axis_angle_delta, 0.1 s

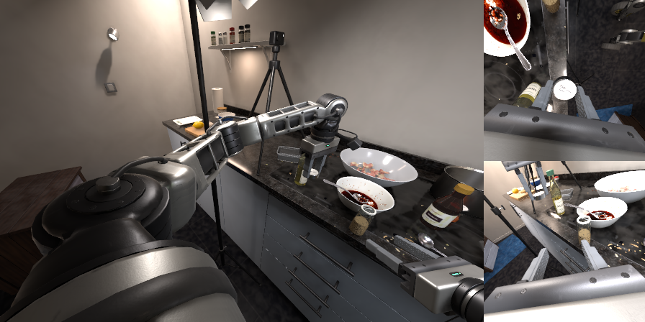R 478 56 122, 42 82 -40, 89 -46 0, 63. L 532 296 160, 0 0 -100, -99 12 0, 43. Base. Head 55 32. Camera 91 73 474, 49 69 -53, 82 -57 0

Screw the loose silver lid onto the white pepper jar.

right position: 3.6 1.0 -2.5; rotation: 0.63 -0.44 -0.64 3.9
left position: 2.1 -4.7 0.1; rotation: 0.00 0.00 -1.00 2.5; gripper: 3.8
base: 0.0 0.0 0.0
